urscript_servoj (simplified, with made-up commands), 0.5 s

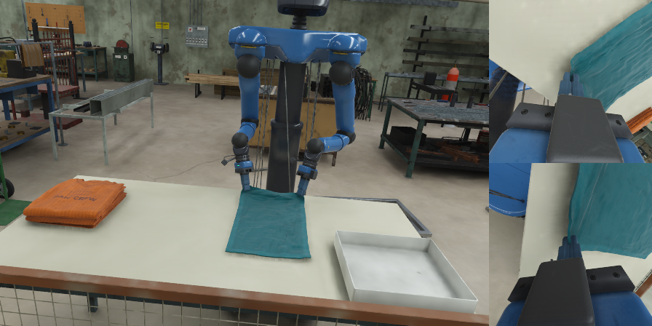R joints 5 -37 132 14 -78 -127, 280 -178 47, 31 21 -93, 79 48 38, 3. L joints -36 -32 130 -1 -76 85, 279 76 48, 31 -21 -93, 70 -61 37, 5. Torso joints 713. Base. Camera 1819 -109 736, -94 -5 -35, -8 99 6
right: servoj([0.0810, -0.6446, 2.2975, 0.2473, -1.3559, -2.2212])
right: rq_move(247)
left: servoj([-0.6219, -0.5521, 2.2605, -0.0106, -1.3284, 1.4845])
left: rq_move(243)
set_torso([0.713])
set_base([0.000, 0.000, 0.0000])

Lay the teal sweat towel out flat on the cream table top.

right: servoj([0.1119, -0.6721, 2.2488, 0.2449, -1.3438, -2.3029])
right: rq_move(255)
left: servoj([-0.6734, -0.5741, 2.2083, 0.0035, -1.3022, 1.4731])
left: rq_move(237)
set_base([0.000, 0.000, 0.0003])
